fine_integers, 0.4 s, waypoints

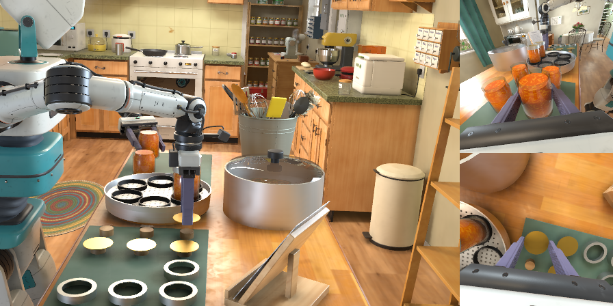R 500 -262 67, 0 0 -100, 6 -100 0, 65. L 376 288 85, 39 -86 -35, -91 -41 0, 71. Camera 496 -1515 561, 8 96 -26, 100 -7 5
49998,-26155,6682,-31395,-892,2,6465,37645,28803,8451,18195,-11742,12683,7120

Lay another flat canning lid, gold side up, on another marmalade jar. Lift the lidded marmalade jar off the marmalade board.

48511,-23375,15277,-30938,-5488,59,5466,38060,21740,17294,17151,-12605,11999,6128
